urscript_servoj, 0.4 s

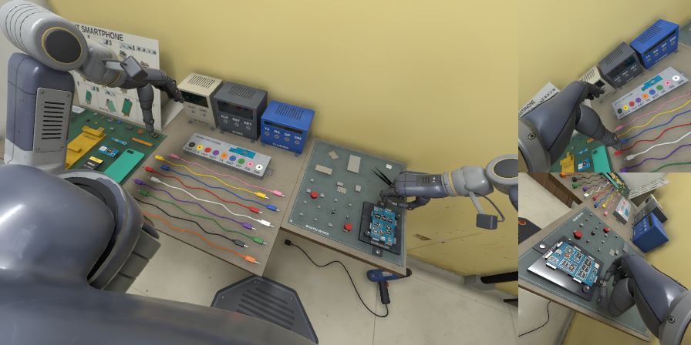R joints 59 71 -88 77 108 -75 -76, 481 -230 30, 1 3 -100, 3 100 3, 4, tips 18 33 106, 18 59 109, 6 44 66, -10 40 58, -22 41 53. L joints 85 68 -45 114 73 -102 12, 390 392 236, 0 0 -100, -100 0 0, 96, tips 15 12 123, 21 -106 124, 4 -106 125, -13 -107 122, -28 -104 102. Torso joints 524. Base. Camera 99 27 571, 52 21 -83, 37 -93 0
servoj([1.0231, 1.2323, -1.5383, 1.3371, 1.8855, -1.3122, -1.3299]) # right
rq_move(245) # right
set_thumb([0.018, 0.033, 0.106]) # right
set_index([0.018, 0.059, 0.109]) # right
set_middle([0.006, 0.044, 0.066]) # right
set_ring([-0.010, 0.040, 0.058]) # right
set_little([-0.022, 0.041, 0.053]) # right
servoj([1.4807, 1.1942, -0.7919, 1.9836, 1.2780, -1.7847, 0.2015]) # left
rq_move(0) # left
set_thumb([0.015, 0.012, 0.123]) # left
set_index([0.021, -0.106, 0.124]) # left
set_middle([0.004, -0.106, 0.125]) # left
set_ring([-0.013, -0.107, 0.122]) # left
set_little([-0.028, -0.104, 0.102]) # left
set_torso([0.524])
set_base([0.000, 0.000, 0.0000])

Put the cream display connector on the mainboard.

servoj([1.0984, 1.2015, -1.5639, 1.4539, 1.8500, -1.2889, -1.2736]) # right
rq_move(255) # right
set_thumb([0.018, 0.036, 0.104]) # right
set_index([0.019, 0.055, 0.106]) # right
set_middle([0.006, 0.045, 0.064]) # right
set_ring([-0.010, 0.043, 0.057]) # right
set_little([-0.022, 0.042, 0.052]) # right
servoj([1.4793, 1.1944, -0.7929, 1.9825, 1.2768, -1.7840, 0.2017]) # left
set_base([0.000, 0.000, -0.0001])
